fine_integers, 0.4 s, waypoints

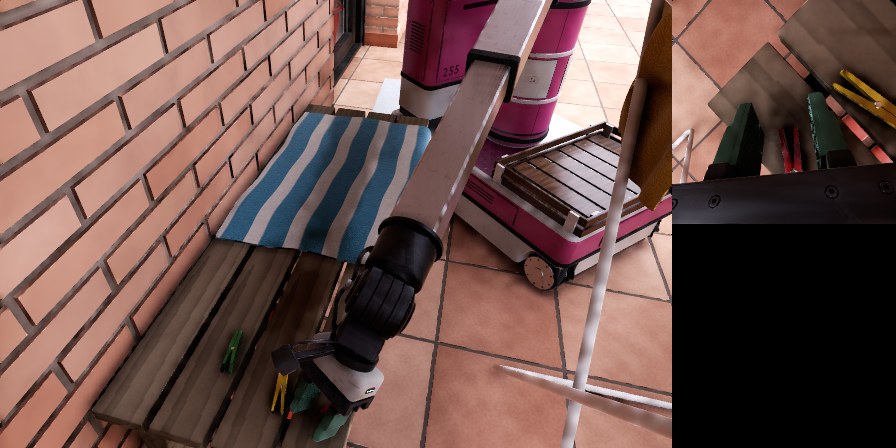R 619 -1129 28, 10 -57 -81, -98 -18 1, 40. Camera 901 -1257 623, -66 38 -65, 49 87 0
61900,-112872,2780,20491,-17056,6500,3969

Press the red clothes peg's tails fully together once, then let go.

61887,-113415,2265,20487,-17050,6501,3969
